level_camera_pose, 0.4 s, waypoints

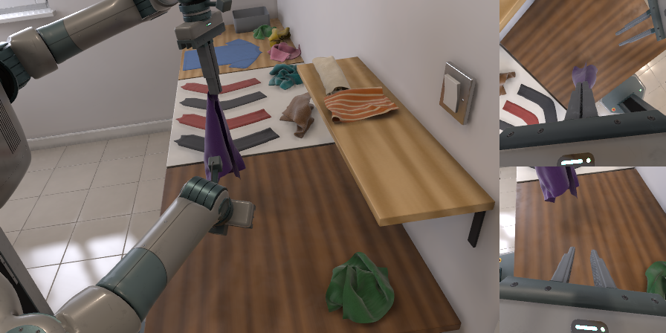R -102 630 704, 10 77 63, 97 7 -24, 35. L -128 389 919, 7 100 -4, -46 0 -89, 2. Base. Camera 1528, -6 56 82, 99 11 0
R475657426510577563597507476035 L468597480507600496454500411002 B500500500

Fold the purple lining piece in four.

R474655430504566575599506489036 L468597479506600494429500430005
